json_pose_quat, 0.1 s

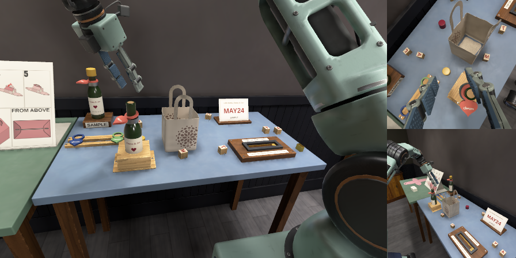R 539 307 257, 34 -34 -88, -65 -76 4, 56. Camera -71 257 424, 86 -22 -46, -21 -97 8
{"arm": {"position": [0.539, 0.307, 0.257], "rotation": [0.105, 0.910, -0.333, 0.224], "gripper": 0.056}}

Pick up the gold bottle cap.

{"arm": {"position": [0.572, 0.297, 0.239], "rotation": [0.080, 0.940, -0.269, 0.191]}}
